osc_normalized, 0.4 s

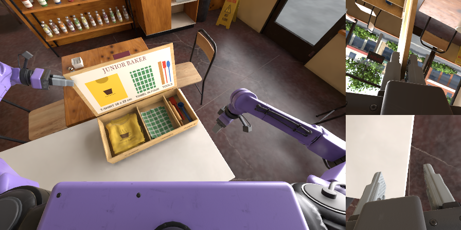R 399 -233 164, -5 12 -99, 63 -76 -13, 60. L 559 474 311, 27 -83 -48, 87 42 -25, 13. Base. Head 0 60. Camera 117 0 775, 50 0 -87, 0 -100 0

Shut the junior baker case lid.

[0.000, 0.000, 0.000, 0.000, 0.000, 0.000, -0.27, -0.114, -0.051, 0.030, 0.021, -0.137, 0.017, 0.72, 0.000, 0.000, 0.000, 0.000, 0.000]
